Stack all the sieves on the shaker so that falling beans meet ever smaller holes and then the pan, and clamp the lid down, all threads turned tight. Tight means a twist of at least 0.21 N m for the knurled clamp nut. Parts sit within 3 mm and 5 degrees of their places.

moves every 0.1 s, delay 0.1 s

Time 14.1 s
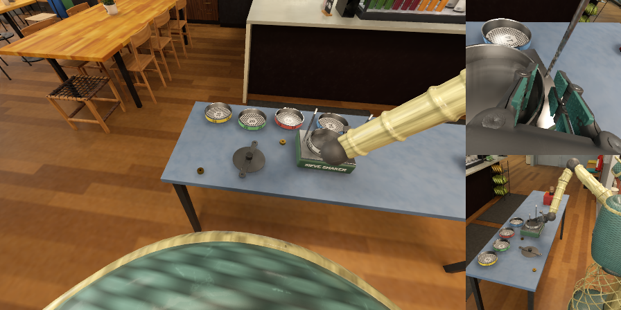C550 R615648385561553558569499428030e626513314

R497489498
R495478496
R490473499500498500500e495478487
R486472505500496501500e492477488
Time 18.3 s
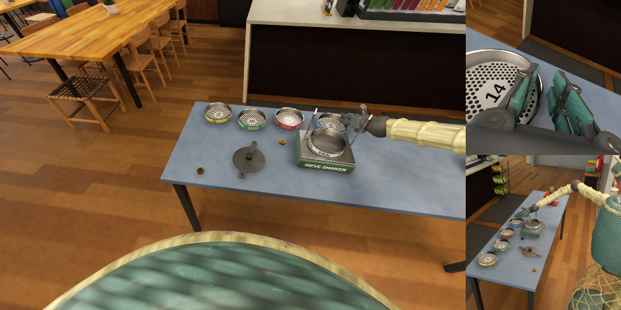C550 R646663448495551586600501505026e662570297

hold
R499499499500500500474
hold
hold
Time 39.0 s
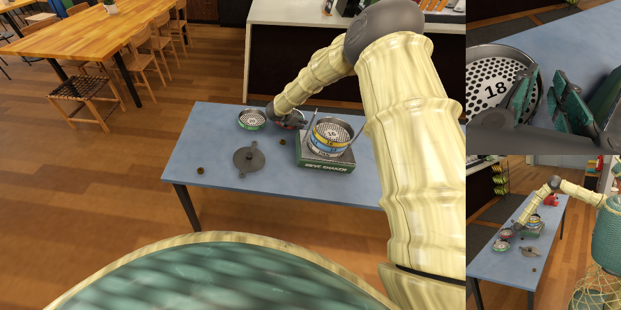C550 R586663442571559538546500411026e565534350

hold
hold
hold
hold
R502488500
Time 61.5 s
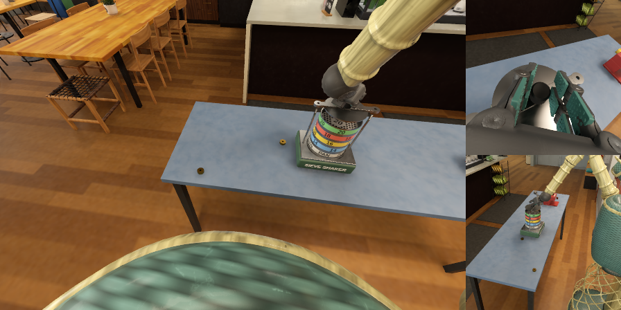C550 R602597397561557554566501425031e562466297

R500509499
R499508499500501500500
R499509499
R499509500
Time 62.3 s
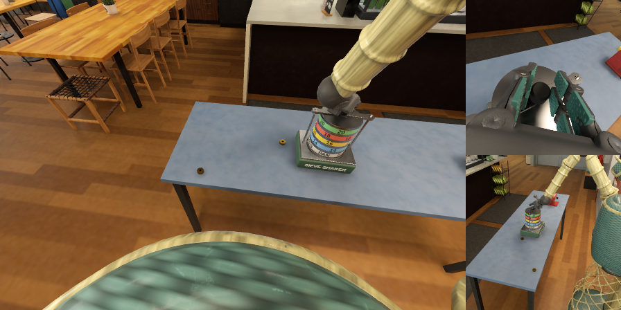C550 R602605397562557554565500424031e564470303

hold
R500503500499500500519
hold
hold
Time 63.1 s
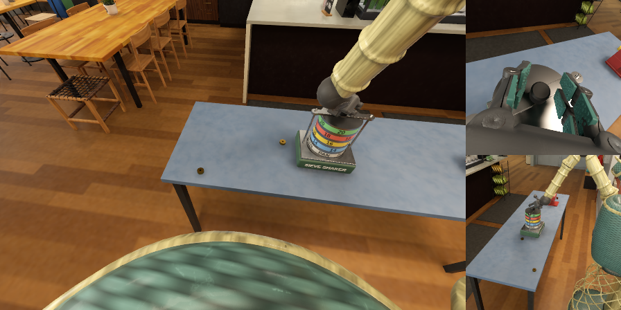C550 R602605396562557554565500424050e564470303

R484479494498502502500e483486482
R477483495496504505500e484488485
R467489498494507508500e506493489
R459496499493510510500e519499495
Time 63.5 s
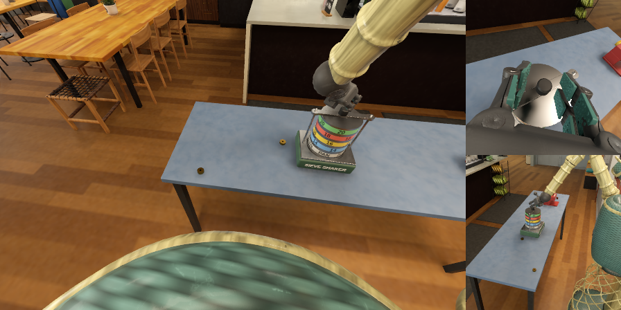C550 R595597394561561550563500422050e558465296

R458502499492512511500
R459507500492512512500
R459514502492512513500
R462521504493511514504
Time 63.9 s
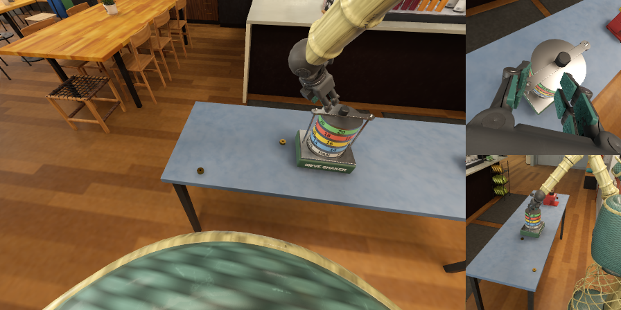C550 R575598394556577531547501412050e565466297

R465528509494511514500
R468533514494511514505
R472539519494510515500
R478542523495510515500
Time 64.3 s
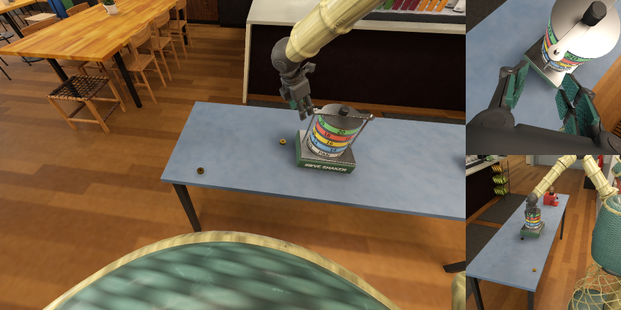C550 R560611399543589514532500405056e571476309

R487545525496510515500
R494547524497509515504
R501549521498509515500
R506550518499510515500
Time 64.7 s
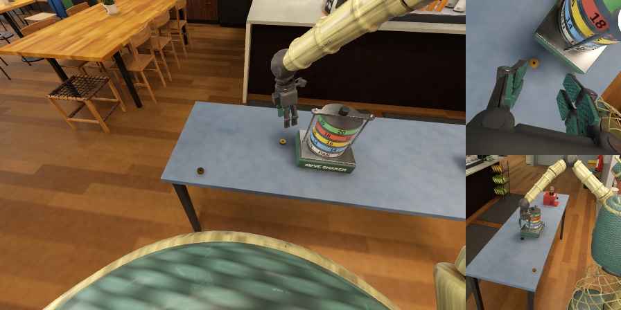C550 R555630409523597504518499402060e582494324

R510551515499510514500
R512549512499509513500
R511540508500506510500
R510529504501504506500
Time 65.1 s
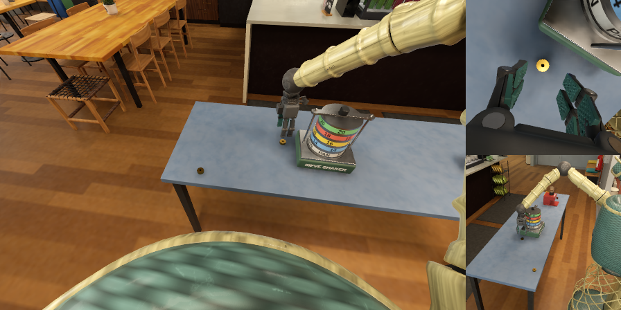C550 R558651415504600499504499400060e596514333

R505515501
hold
hold
hold
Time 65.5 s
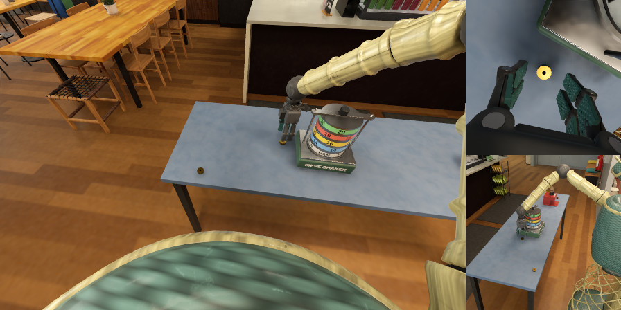C550 R560657416500600500502500400060e601521335

R501508500
R501516500500500500491e496507505
R500521499
R500522499500500500484
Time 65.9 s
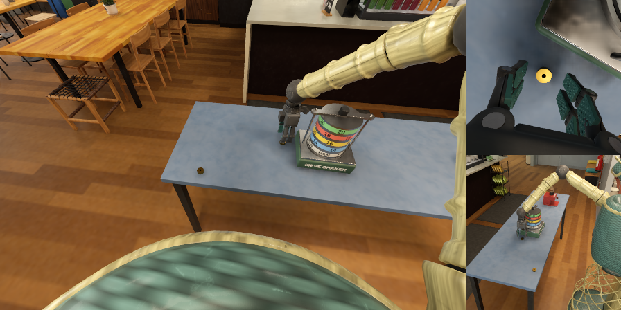C550 R560662416500600500502500400060e600523336

R500520499
R500515500
R500508500
hold
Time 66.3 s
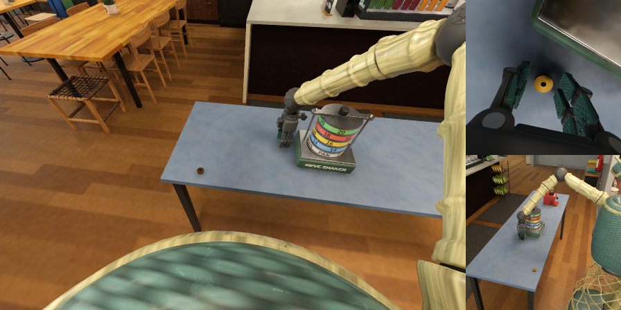C550 R560670415500600500502500400043e599528339

R500499500
R500500500500500500460
R500500500500500500460
R499500500500500500468
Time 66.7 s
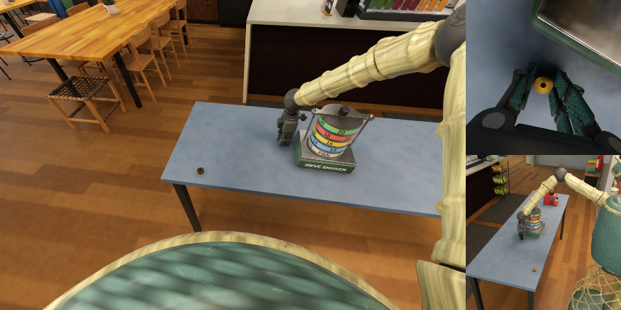C550 R560670416500600500502500400025e599528339

hold
hold
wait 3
R499488502500493500500
R497477505500485500500
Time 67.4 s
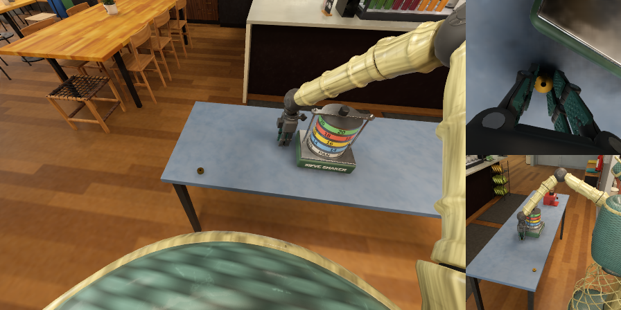C550 R560669416500600500503500400025e599528339

R496470507500473500500
R495471508500463500500
R496473509500458500500
R497475507500457500500
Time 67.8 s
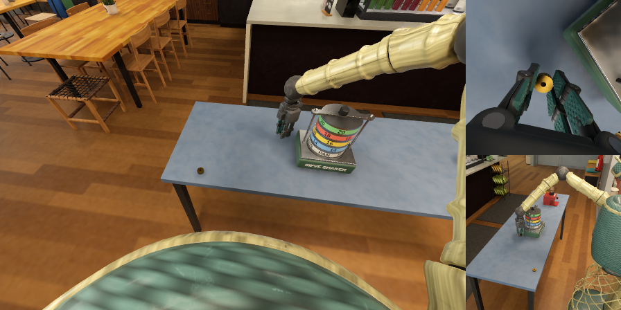C550 R559657419500600500547500412025e604527336

R497476506500456500500
R497477505500456500500e512503495
R499477504500457500500e512502494
R500476504500457500500e513502493
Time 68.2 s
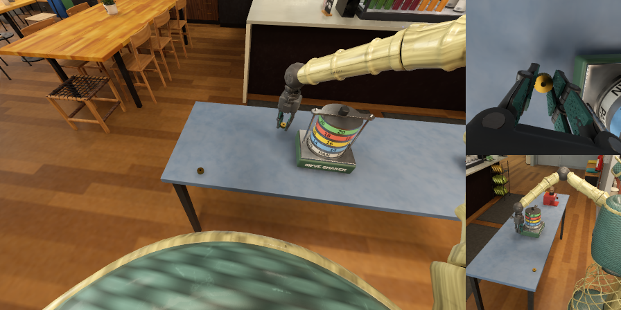C550 R557647421500600500592500460025e611528333

R502475502500456500500e514502493
R503475501500456501500e514500492
R503475500500457501500e514501492
R505474498500457500500
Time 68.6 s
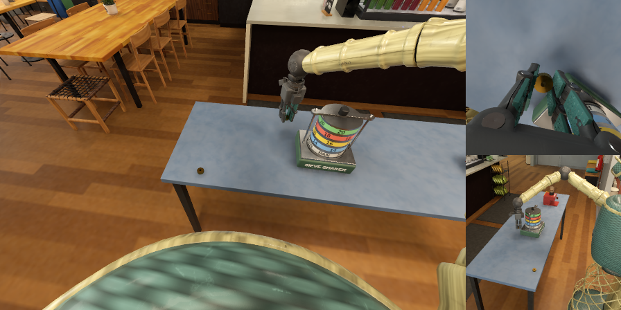C550 R559636422500600500597500525025e616529330

R506473497500457500500
R506472497500457500500
R506472497500456500500
R507473497500456500500
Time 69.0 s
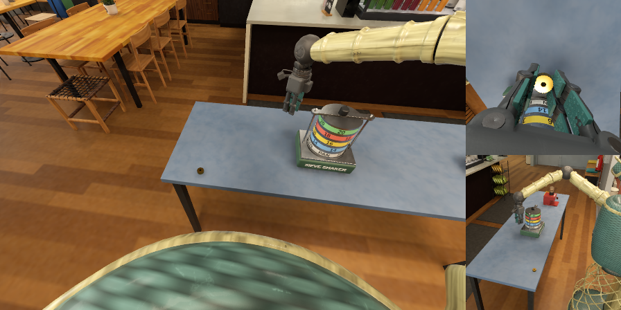C550 R561624421500600500561500579025e623529326

R508474496500456500500
R508475495500457500500
R508477494500457500500
R508480494500456500500
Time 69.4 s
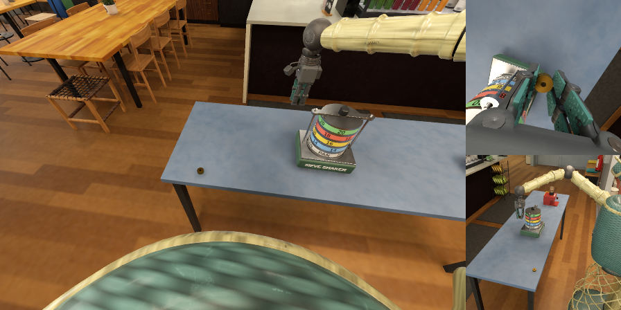C550 R565612419500600500500500600025e629530322

R507482493500456500500
R508484492500456500500
R508486491500457500500
R509488491500457500500
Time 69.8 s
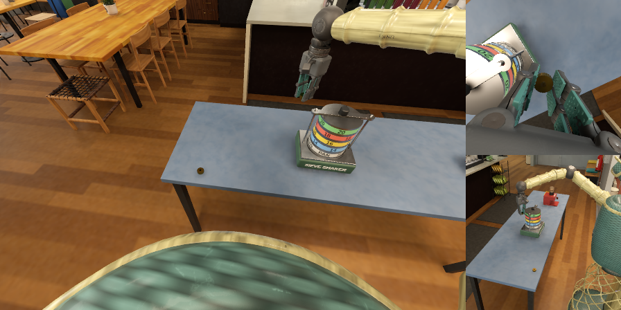C550 R568605416500600500438500578025e634531318

R509490490500456500500
R509492488501456500500
R510495486500457499500
R510497485500460500500
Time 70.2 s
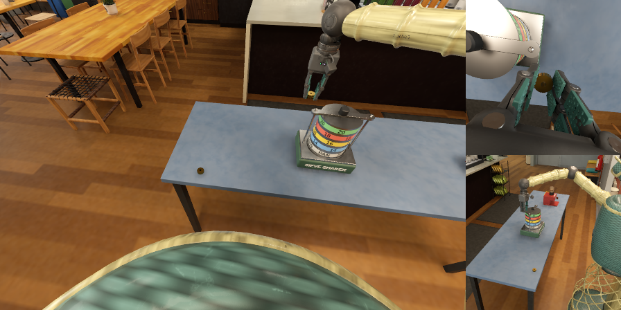C550 R573601411500600500403500523025e640533313

R510500486500469500500
R508503487500479500500
R504502492500489500500
hold
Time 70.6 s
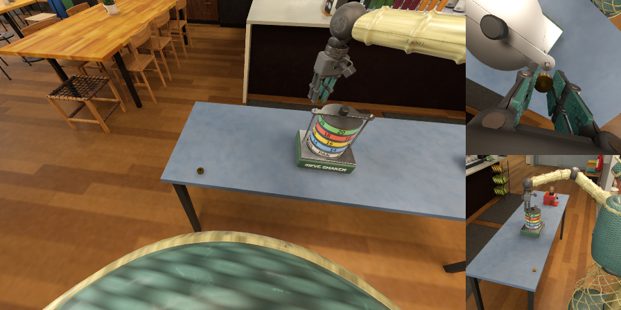C550 R576602405500600500402500482025e646536308

hold
hold
hold
R501501496
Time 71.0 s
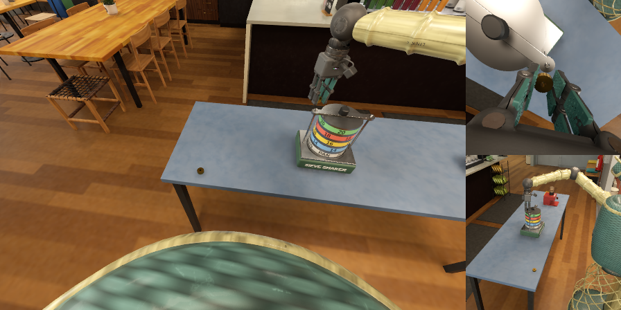C550 R577602405500600500402500481025e647536308

R501502491
R501503490
R500504491
R500506494
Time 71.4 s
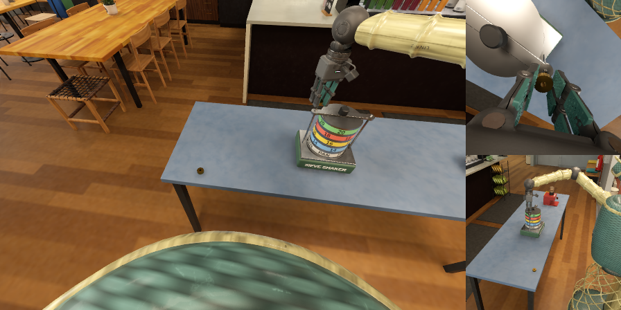C550 R577603402500600501402500481025e648536306

R500507496
R500506498
R499505499
R499505500
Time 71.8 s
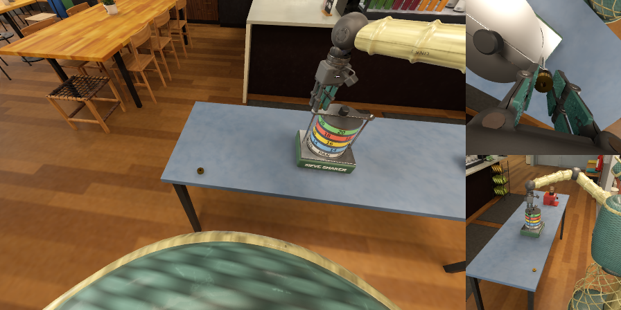C550 R577606400500600500402500481025e650537305

R499505500
R500504500
hold
hold
R500501500500521500500
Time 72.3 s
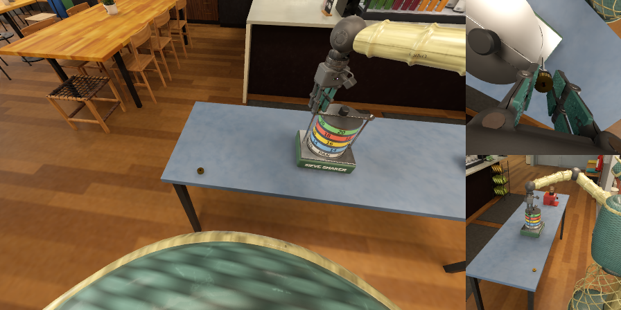C550 R577607400500600500402500481025e650538305

R500501500499543500500
R500501500499550500500
R500501500499550500500
R500501500499551500500
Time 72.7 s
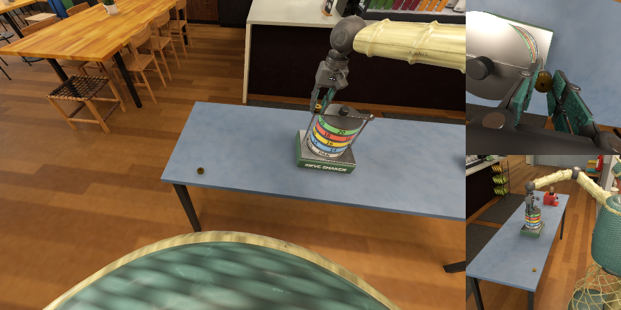C550 R577607400500600500405500531025e649535305

R500501500499551500500
R500501500499551500500
R500501500499550500500
R500501500499551500500
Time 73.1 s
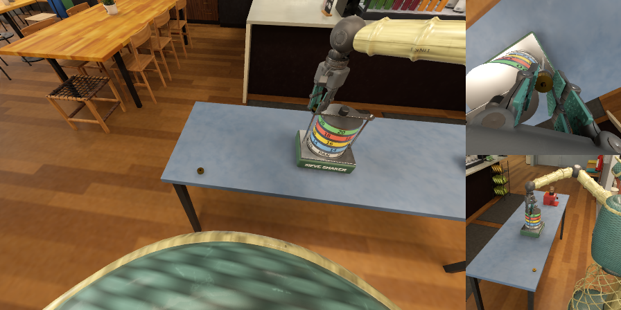C550 R577607400500600500453500588025e647530305

R500501500499551500500e495491500
R500501500499551500500
R500501500499552500500
R500501500499553500500
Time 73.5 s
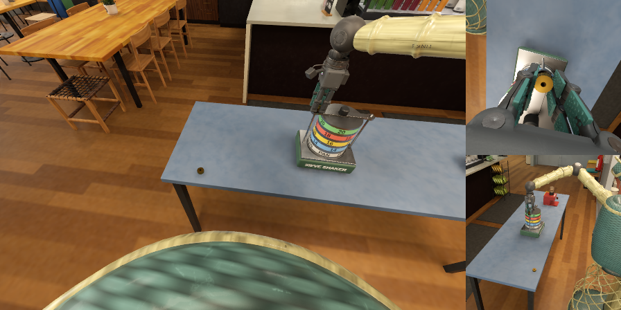C550 R577607400500600501528499596025e645525304

R500501500499553500500
R500501500499553500500
R500501500499553500500
R500501501499553501500
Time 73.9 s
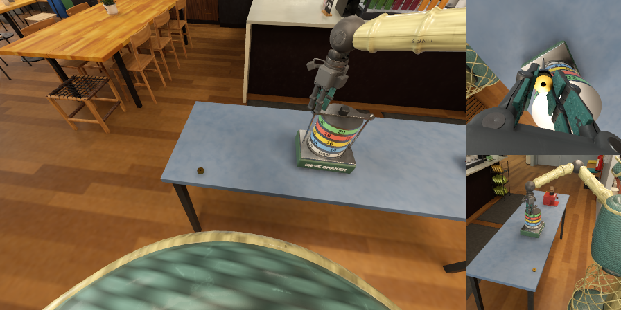C550 R577607400500600501584499555025e641518304

R500501501499553501500
R500501500500554500500
R500501500500553500500
R500501500499553500500
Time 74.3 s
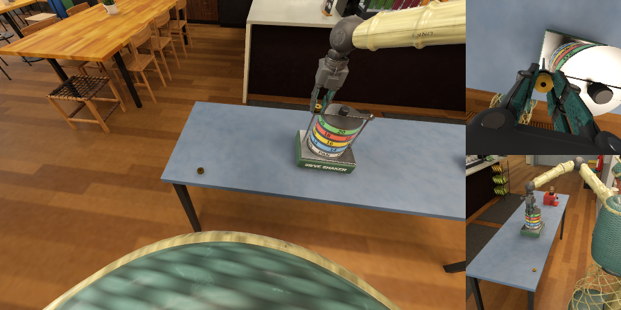C550 R577607400500600500597500477025e636510303

R499501500500553500500
R499501500500553500500
R499501500499553500500
R499501500499553500500
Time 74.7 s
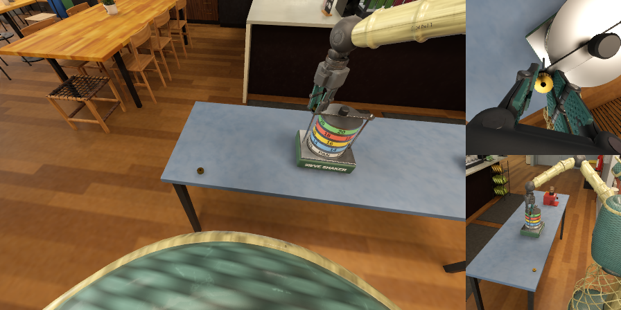C550 R577607400500600500542500409025e629502303

R499501500500553500500
R499501500499553500500
R499501500499554500500
R499501500499547500500
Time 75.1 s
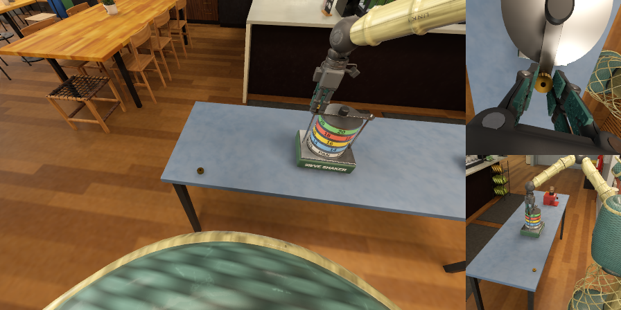C550 R577607400500600500473500404025e618493303

R499501500499534500500
R499501500499525500500
R499501500499522500500
R499502500499521500500e472486504
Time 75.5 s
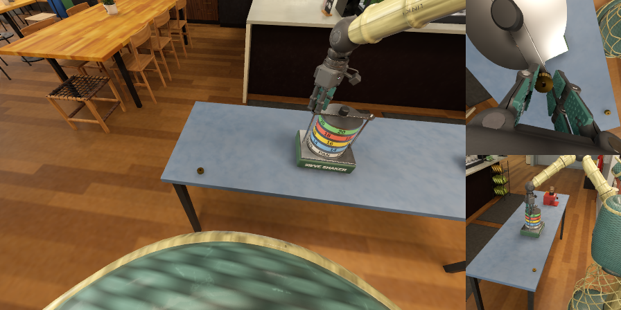C550 R577607400500600500421500438025e609486304

R499501500499514500500e471486504
R499501500499506500500
R499501500500501500500
hold
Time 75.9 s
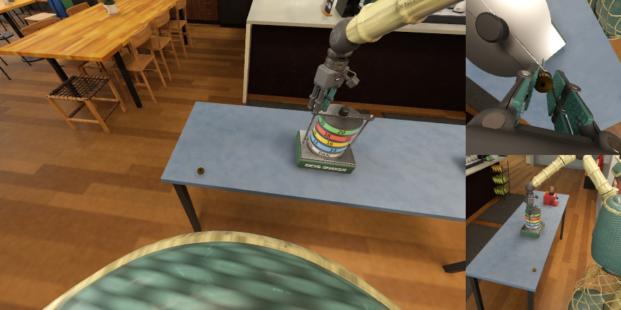C550 R578608400500600500408500461025e600482304

hold
R499501500500499500511
hold
hold
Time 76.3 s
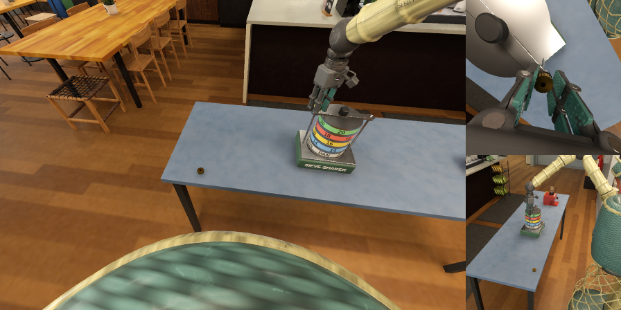C550 R577608400500600500408500461031e600482304

hold
R499500500500498500500
R499500500500481500500
R500500501500460500500
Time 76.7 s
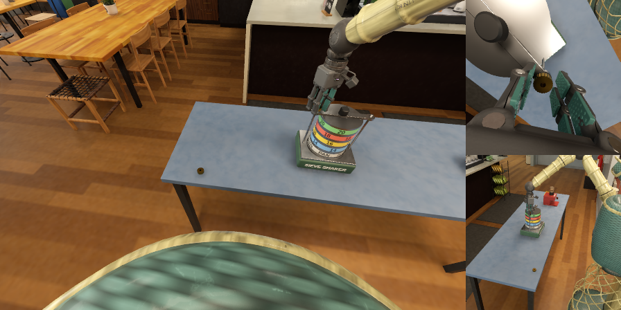C550 R577608400500600500409500459036e600482305

R501500500500449500500
R501500500500447500500
R500500500500446500500
R499499500500446500500
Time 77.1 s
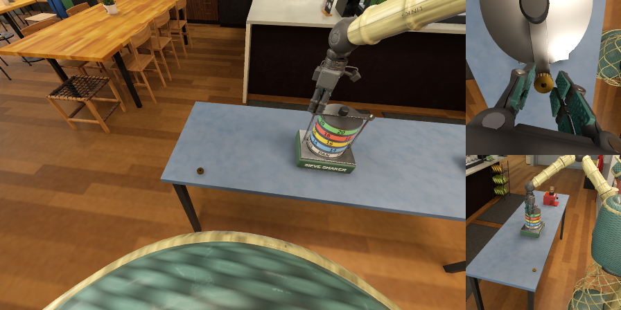C550 R577608400500600500456500410036e613489304

R500500499500446500500
R500500500500446500500
R500500500500447501500
R499500500500446501500
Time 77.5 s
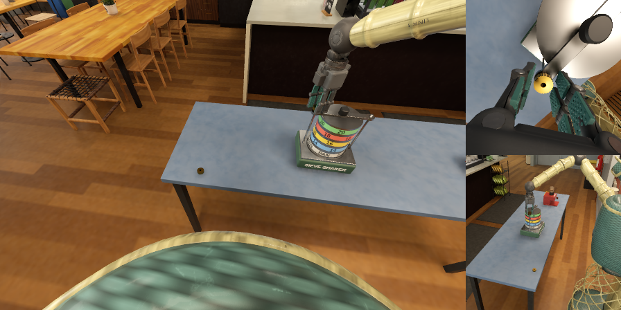C550 R577608400500600500526500404036e626499304

R499500500501446500500
R500500500501447500500
R500500500500446500500
R500500500500446500500
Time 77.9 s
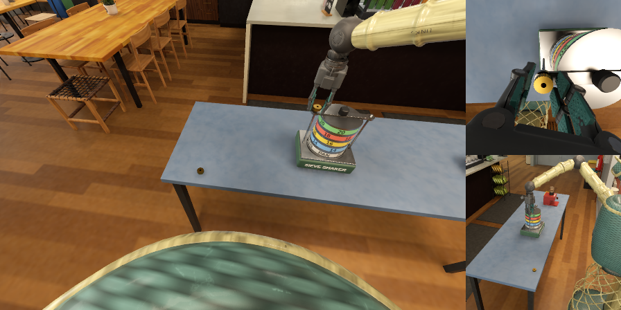C550 R577608400500600500593500462036e634509303

R499501499500446500500
R499500499500446500500
R500500500500447500500
R500500500500448500500
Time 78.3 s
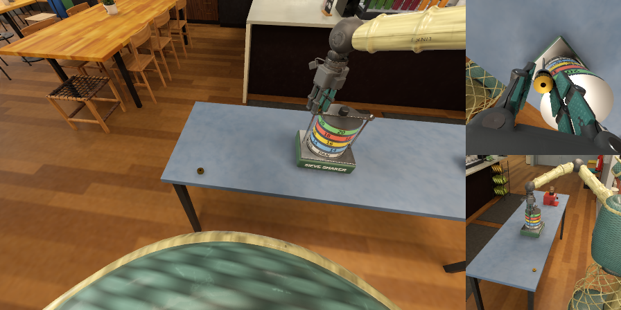C550 R577608400500600500594500533036e640517304

R499500500501449500500
R499500500500449500500
R500500500500449500500
R500500500500449500500
